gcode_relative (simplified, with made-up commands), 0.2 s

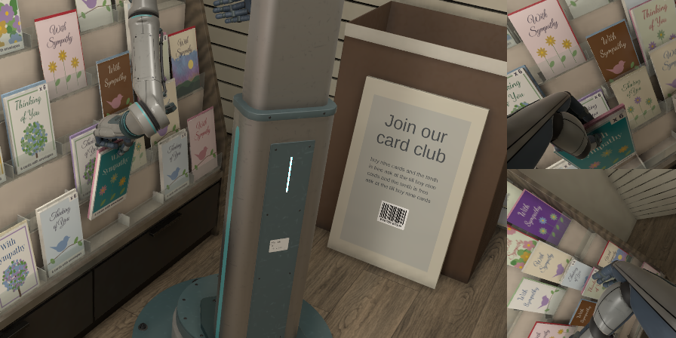R 343 -22 855, 7 99 -14, 87 -13 -48, 93, tips 15 -10 122, 21 103 119, 4 105 123, -13 105 119, -28 101 98. L 195 277 539, 34 -9 -94, -78 -58 -23, 8, tips 15 -36 123, 22 -59 122, 3 -59 123, -9 -32 78, -19 -32 70. Camera -1293 626 1307, 80 -39 -46, -38 -92 10

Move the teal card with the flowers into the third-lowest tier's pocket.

T2 G91 G1 X-9.1 Y-6.4 Z43.7 A2.4 B-2.5 C-0.1 S0.0
T2 M100 (thumb) -1.9 13.5 5.0
T2 M100 (index) -0.5 -4.1 1.1
T2 M100 (middle) 0.1 -6.3 3.3
